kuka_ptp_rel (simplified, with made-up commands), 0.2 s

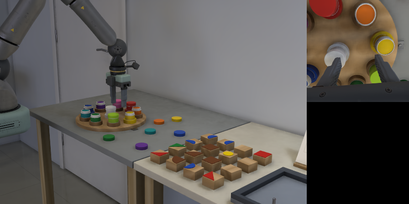R joints 21 29 -8 113 6 39 -33, 455 -218 91, 0 0 -100, 0 -100 0, 61. Torso joints 526. Camera -478 -1511 522, 63 73 -26, 75 -66 0

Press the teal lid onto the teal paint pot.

PTP_REL {A1 4.81, A2 3.13, A3 -0.01, A4 -5.79, A5 0.25, A6 2.66, A7 -4.58}
